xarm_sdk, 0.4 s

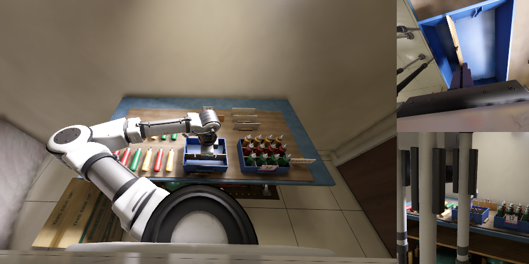R 547 -27 881, 0 0 -100, 100 -1 0, 2. Base. Camera 245 1 1445, 61 1 -79, 2 -100 0
arm.set_servo_cartesian([547.1, -27.2, 881.4, -179.9, 0.0, 89.2])
arm.set_gripper_position(18)
base.move(0.0, 0.0, 0.0)

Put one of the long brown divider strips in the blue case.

arm.set_servo_cartesian([547.2, -27.6, 863.6, -180.0, 0.1, 89.2])
arm.set_gripper_position(0)
